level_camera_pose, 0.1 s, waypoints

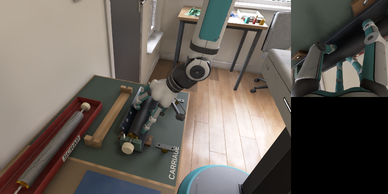R 13 442 500, -59 80 15, -77 -60 22, 32, tips 0 -25 146, 90 -30 145, 14 19 145, -14 19 145, -100 -33 140. Base. Camera 495, 3 61 79, 100 -4 0
R503611375441580515423440522032t500500500i500500500m500500500r500500500l500500500 B500500500

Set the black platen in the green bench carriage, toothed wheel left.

R503611375442580516423440521019t500501500m499500500r500499500l499500500
